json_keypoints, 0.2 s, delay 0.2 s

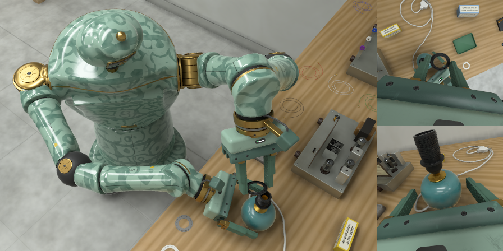R 662 330 41, 40 87 -28, 91 -42 1, 110. L 686 289 242, 45 7 -89, 18 -98 1, 43. Camera 980 115 839, -60 8 -80, 13 99 1
{"right": {"points": [613.5, 225.0, 75.0, 602.6, 356.6, 40.6, 720.8, 302.5, 41.6]}, "left": {"points": [632.1, 280.7, 348.8, 691.3, 258.1, 242.2, 680.2, 319.8, 241.4]}}

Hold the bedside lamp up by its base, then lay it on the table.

{"right": {"points": [619.8, 237.7, 70.3, 609.2, 369.3, 36.0, 727.2, 314.9, 37.1]}, "left": {"points": [618.8, 300.6, 350.2, 679.0, 283.5, 244.4, 669.7, 335.4, 243.9]}}
